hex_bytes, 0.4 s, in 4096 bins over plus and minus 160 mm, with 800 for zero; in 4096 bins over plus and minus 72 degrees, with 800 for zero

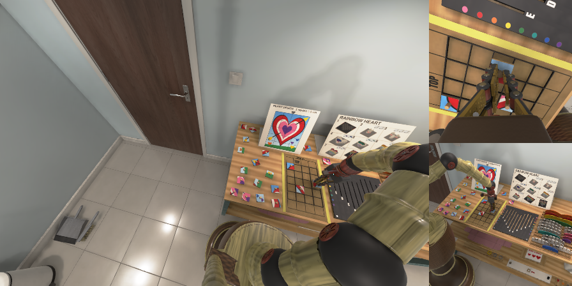R 632 851 285, -2 100 0, 12 1 -99, 8. Base. Camera 903, 0 83 56, 100 0 0

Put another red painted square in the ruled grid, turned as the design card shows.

81F8188657FE7F8806FFF800800800
